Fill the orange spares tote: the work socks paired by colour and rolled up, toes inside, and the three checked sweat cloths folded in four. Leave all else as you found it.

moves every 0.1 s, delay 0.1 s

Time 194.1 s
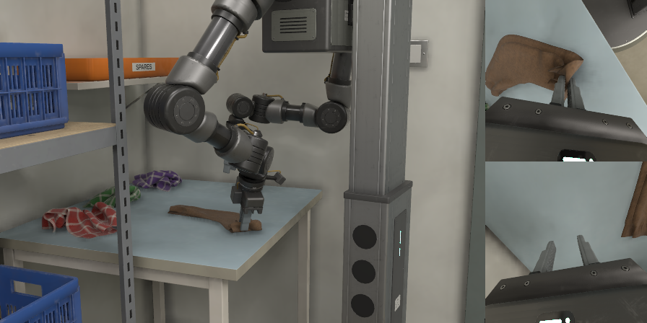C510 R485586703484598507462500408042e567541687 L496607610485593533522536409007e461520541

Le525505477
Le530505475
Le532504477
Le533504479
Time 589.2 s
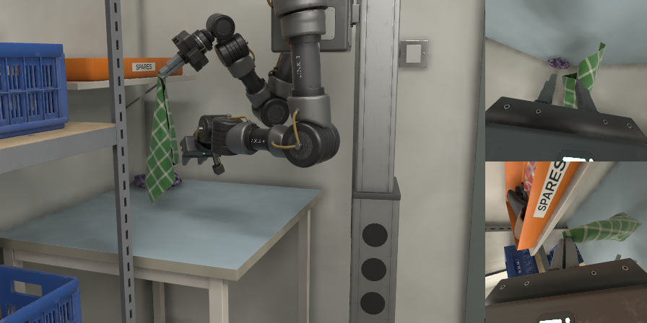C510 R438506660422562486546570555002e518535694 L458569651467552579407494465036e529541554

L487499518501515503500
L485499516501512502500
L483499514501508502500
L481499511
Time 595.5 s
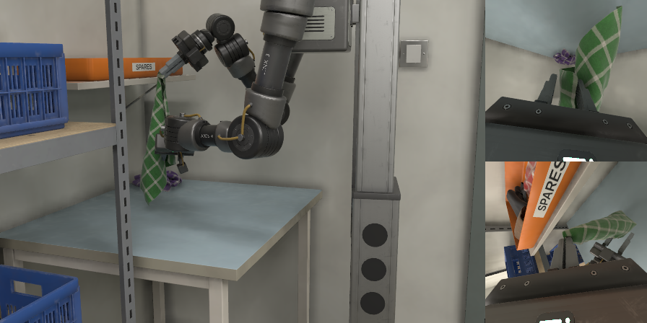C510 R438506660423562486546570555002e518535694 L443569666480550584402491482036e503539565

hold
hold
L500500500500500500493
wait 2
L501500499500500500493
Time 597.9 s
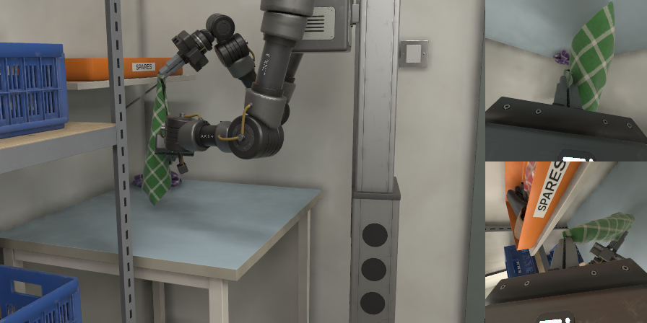C510 R438506660423562486546570555002e518535694 L443569666480550584402491482002e503539565

hold
hold
hold
hold
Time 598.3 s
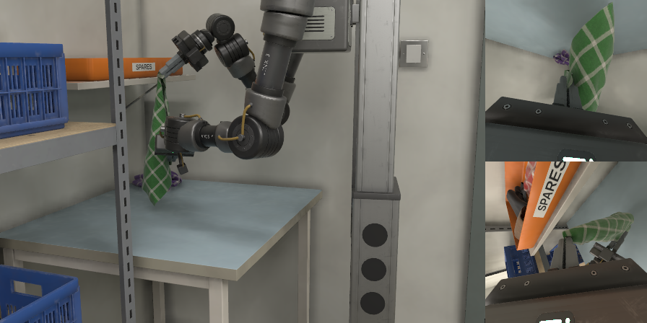C510 R438506660423562486546570555002e518535694 L443569666480550584402491482002e503539565

hold
hold
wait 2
R500501500497502500500e503502495 L502499497499499501500
R501502500495504499500 L504498492497497502500
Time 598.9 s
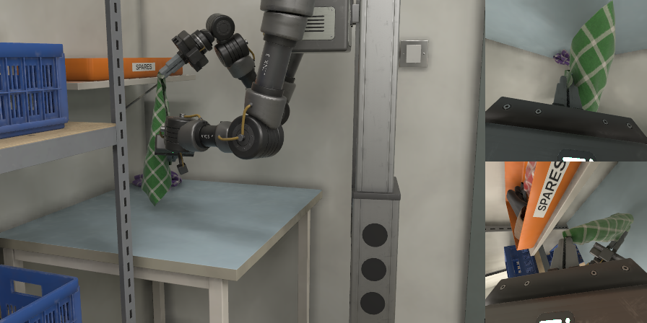C510 R438506660423562486546570555002e518535694 L443569666480550584402491482002e503539565

R501503500491507498500 L507497486495496504500
R502503500489509498500 L508496482494495506500
R502503501487511498500 L509496480493494507500
R501503501487511498500 L509495480493494506500
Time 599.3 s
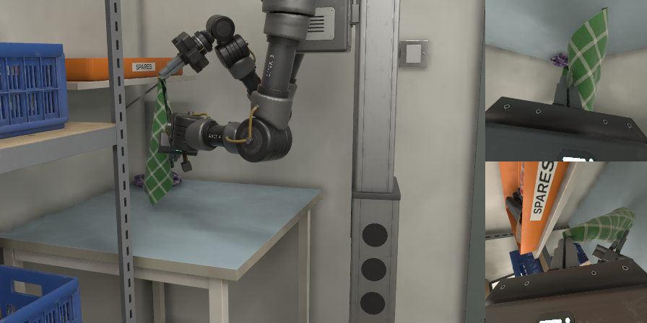C510 R438507660423562486551574543002e520536692 L445568661473553580404485478002e509540561

R501504501487511498500 L509495480493494506500
R501505500488511497500 L508495480493494506500
R500506500488511497500 L505494479493495506500
R499506500487511497500 L500492477492495505500
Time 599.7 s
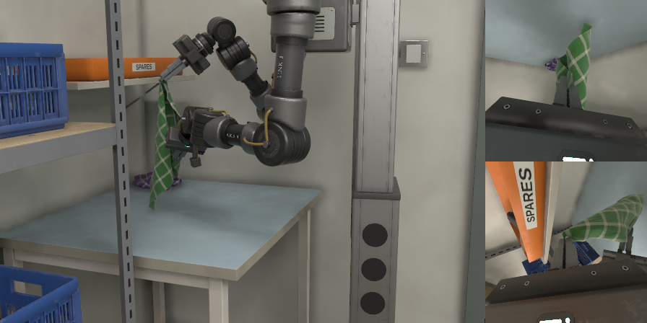C510 R439509660422562487559578519002e522537692 L449566652461558571408473472002e520541555

R498507499487511497500 L497490476492496504500
R497507499487511497500 L496489476491497503500
R497508499488511497500 L495488476491498503500
R498508499488511497500 L494488476491498503500
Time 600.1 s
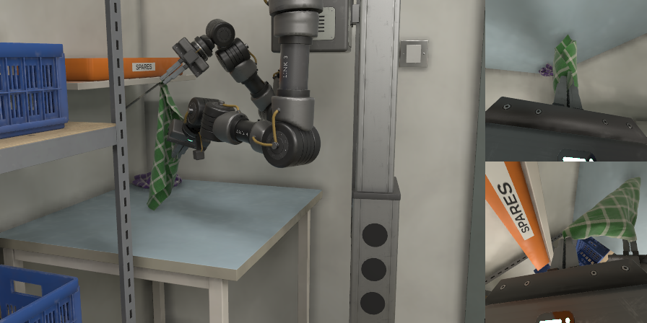C510 R438512660423563487564577496002e524537691 L448562643455564562411465471002e522541551

R498508499488511497500 L494488476492497503500
R498508499487511497500 L495488476492497503500
R498508499487511497500 L496488476491497503500
R498507499487511497500 L495488475491497503500e498498491
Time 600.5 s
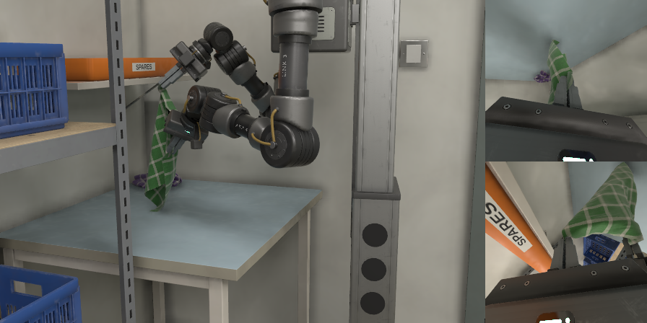C510 R437515660424564488564572473002e525538691 L446557634450569553413458473002e521541547

R497507499488511497500 L494488477492498503500e495498491
R496508499488511497500 L493488478492498502500e490498491
R495508499488511497500 L492487479492499501500e489499495
R494507498488511497500 L492487481493499500500e497501507
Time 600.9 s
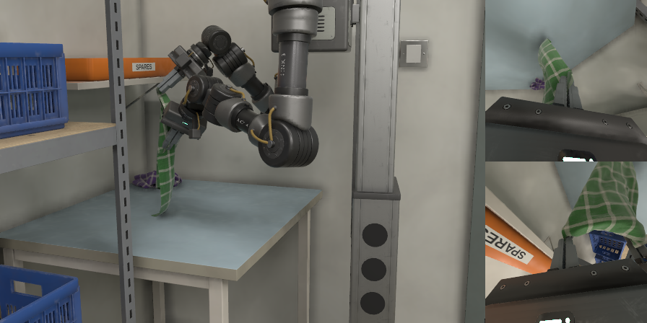C510 R436518659425565489561563452002e525537692 L444552625447572544415453475002e518540544

R494507498488511496500 L491488481493499500500e504502516
R495507499488512496500 L492488482493499500500e504502518
R495508499488512496500 L492487481492499500500e497501512
R494508499488512497500 L491487480492499500500e492500507
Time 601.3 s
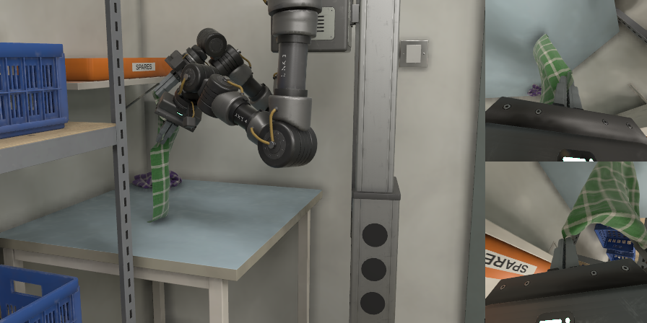C510 R433521659427567490555550434002e523537693 L440548617446576536416450479002e519541550

R494508497488511497500 L492487482493500499500e489500505
R494507498488511497500 L491486481493499500500e485499501
R494507498488512496500 L492487482494499500500e486499501
R494507498488512496500 L491488482494499500500e487499501
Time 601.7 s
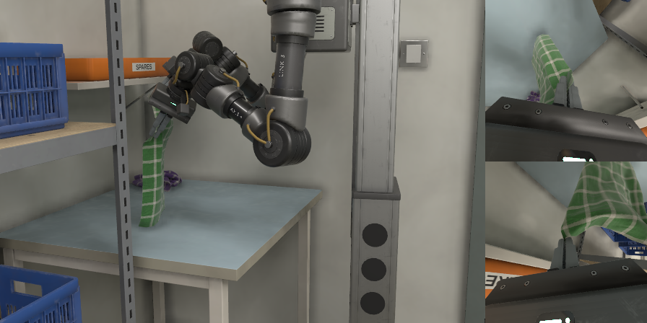C510 R431524658428568490547538420002e522537693 L438543611447579530415450483002e517541552

R494506498489512496500 L492489483495500500500e490499503
R494506499489512496500 L492490485496500500500e491499503
R494505499489512496500 L492490486497500500500
R494505499489512496500 L491489486498499501500
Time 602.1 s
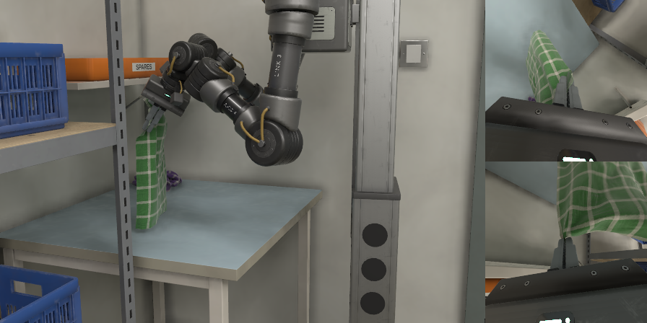C510 R429527657430571491533521408002e519536692 L434538604447581523415448486002e512541553

R493505499489513497500 L491489486498499501500
R493506498489513497500 L491490486497499500500
R493506499490513496500 L492490486497500500500
R494505499490512496500 L492491486497500501500
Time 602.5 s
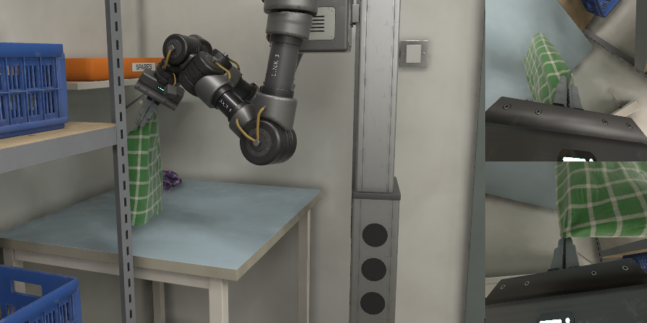C510 R426529657432573492517505402002e517535693 L431534598446582520416448487002e508540554

R495504499491510497500 L493492488
R497503499493507498500 L495494491498500500500
R498502499496505498500 L497495494499500500500
R499502501498503499500 L498497496
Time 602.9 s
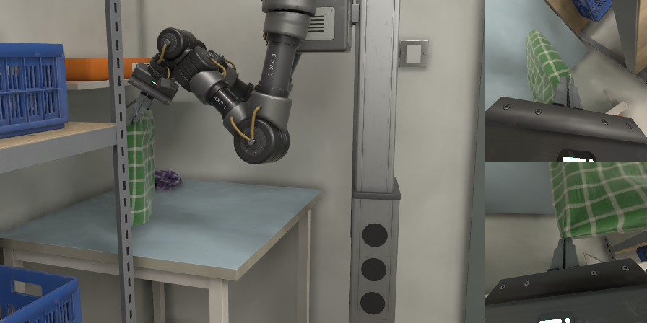C510 R424530656435575492505493400002e515534691 L428531594446582518416447489002e506540554

R499501502
hold
hold
hold
